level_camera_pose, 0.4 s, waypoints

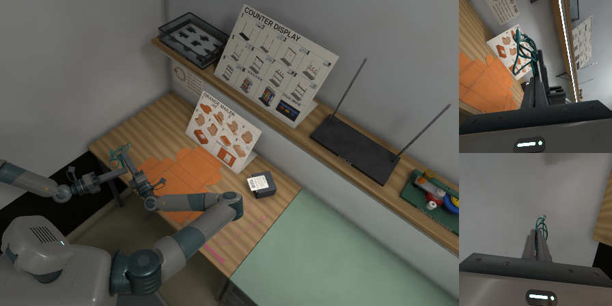R -345 1166 762, -59 -24 77, -15 97 19, 5. L -336 1195 699, 86 3 51, 17 -96 -22, 2. Base. Camera 2308, 9 82 57, 99 -11 0
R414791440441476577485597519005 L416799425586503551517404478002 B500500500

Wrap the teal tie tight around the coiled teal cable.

R414791440441476577485597519000 L416795424586500551504400494003
